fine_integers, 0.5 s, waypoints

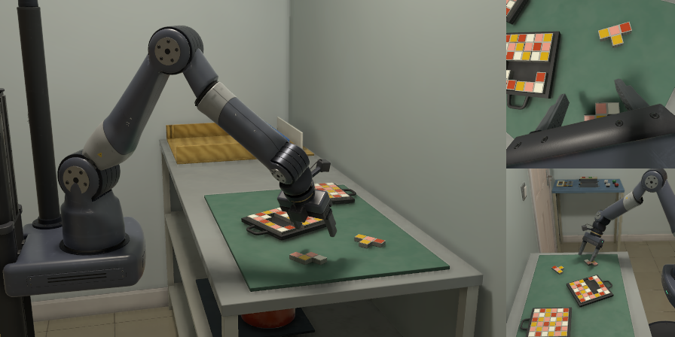R 574 -117 81, 40 40 -82, 71 -71 0, 81. Base. Camera 170 -1378 588, 19 94 -27, 98 -20 -1
57379,-11719,8136,-25861,-10757,-8083,8116,0,0,0

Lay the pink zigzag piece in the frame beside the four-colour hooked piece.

56743,-14942,7444,-27415,-8138,-8428,8115,-23,-22,-1
